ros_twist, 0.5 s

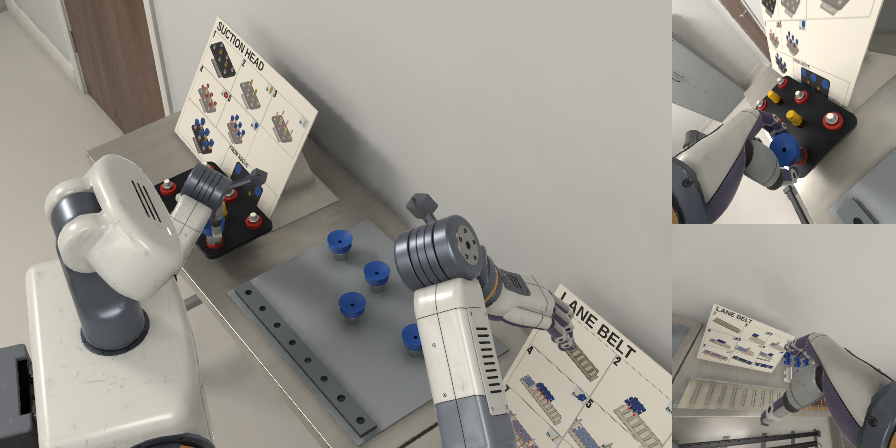R 500 -118 519, 0 0 -100, 100 0 0, 96, tips 15 -12 123, 21 106 124, 4 106 125, -13 107 122, -28 104 102. L 229 613 103, 1 0 -100, 9 -100 0, 50, tips 15 -14 124, 24 -79 125, 6 -79 126, -10 -40 62, -21 -39 57. Base. Camera 122 -775 1445, 18 69 -70, 96 -28 -3

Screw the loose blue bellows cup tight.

right_twist: {linear: {x: 0.000, y: 0.000, z: 0.000}, angular: {x: 0.00, y: 0.00, z: 0.00}}
right_gripper: {position: 0.096}
right_thumb: {thumb_x: 0.000, thumb_y: 0.000, thumb_z: 0.000}
right_index: {index_x: 0.000, index_y: 0.000, index_z: 0.000}
right_middle: {middle_x: 0.000, middle_y: 0.000, middle_z: 0.000}
right_ring: {ring_x: 0.000, ring_y: 0.000, ring_z: 0.000}
right_little: {little_x: 0.000, little_y: 0.000, little_z: 0.000}
left_twist: {linear: {x: 0.000, y: -0.001, z: 0.000}, angular: {x: -0.01, y: 0.00, z: 0.43}}
left_gripper: {position: 0.039}
left_thumb: {thumb_x: 0.000, thumb_y: -0.012, thumb_z: 0.000}
left_index: {index_x: 0.000, index_y: 0.014, index_z: 0.000}
left_middle: {middle_x: 0.000, middle_y: 0.010, middle_z: 0.000}
left_ring: {ring_x: 0.000, ring_y: 0.000, ring_z: 0.002}
left_little: {little_x: -0.001, little_y: 0.000, little_z: 0.005}
cmd_vel: {linear: {x: 0.000, y: 0.000}, angular: {z: 0.000}}
